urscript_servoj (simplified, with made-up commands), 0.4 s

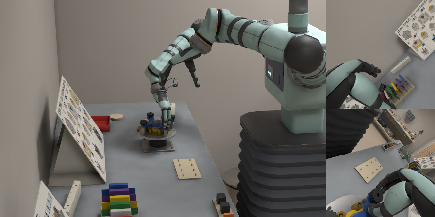R joints 68 68 -84 99 137 -56 -58, 425 -202 116, 1 0 -100, -13 99 0, 33, tips 13 16 105, 18 62 106, 4 62 106. L joints 100 88 -70 126 110 -91 91, 436 239 405, 0 0 -100, -100 0 0, 81, tips 13 10 103, 18 -89 104, 3 -90 105. Torso joints 306. Base. Camera 646 1688 859, -11 -94 -34, -99 11 0
right: servoj([1.1918, 1.1834, -1.4668, 1.7217, 2.3970, -0.9713, -1.0122])
right: rq_move(150)
right: set_thumb([0.013, 0.016, 0.105])
right: set_index([0.018, 0.062, 0.106])
right: set_middle([0.004, 0.062, 0.106])
left: servoj([1.7407, 1.5428, -1.2258, 2.2018, 1.9238, -1.5951, 1.5904])
left: rq_move(0)
left: set_thumb([0.013, 0.010, 0.103])
left: set_index([0.018, -0.089, 0.104])
left: set_middle([0.003, -0.090, 0.105])
set_torso([0.306])
set_base([0.000, 0.000, 0.0000])

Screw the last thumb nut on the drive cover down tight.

right: servoj([1.2697, 0.9238, -1.4579, 1.4141, 2.6669, -1.7154, -1.4606])
left: servoj([1.7379, 1.5438, -1.2265, 2.2048, 1.9208, -1.5926, 1.5913])
set_torso([0.307])
set_base([0.000, 0.000, -0.0003])
